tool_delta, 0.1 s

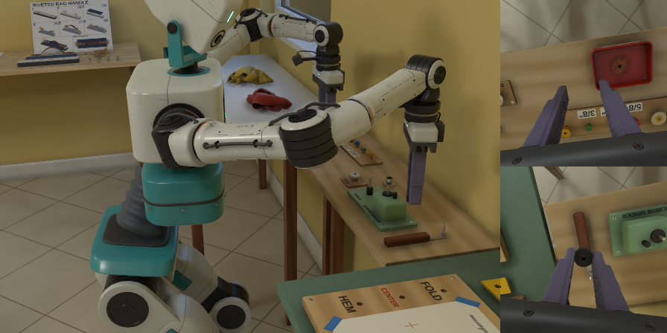R 323 535 1117, -1 100 0, 12 0 99, 25. L 200 546 1609, 0 100 1, -21 -1 98, 46. Base. Camera 648, -1 38 92, 100 3 0

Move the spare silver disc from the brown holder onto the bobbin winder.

R500500500500500500475 L495449500500500500500 B500500500
